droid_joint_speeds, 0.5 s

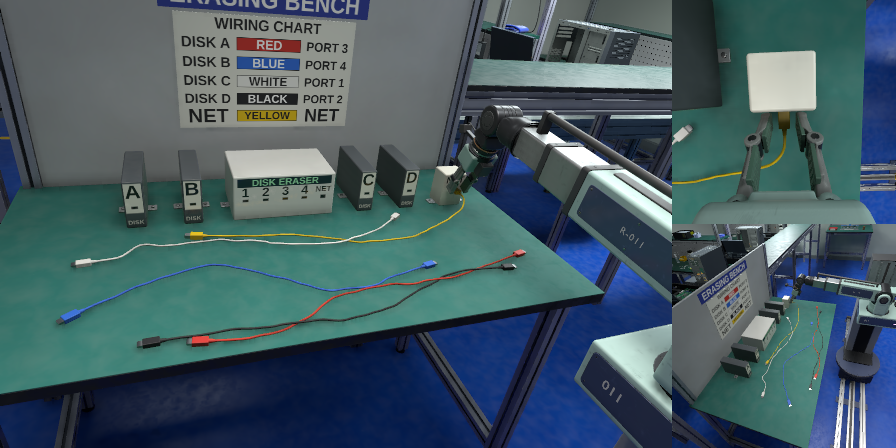R joints 92 95 82 71 1 -71 -2, 27 -701 868, -1 -40 -92, -100 0 0, 30. Torso joints 535. Base. Camera 737 226 1364, -33 -80 -50, -94 32 10

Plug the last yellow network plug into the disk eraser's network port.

[-0.04, 0.07, -0.009, -0.009, 0.02, -0.07, -0.05, 0.69, 0.000, 0.000, 0.000, 0.000]
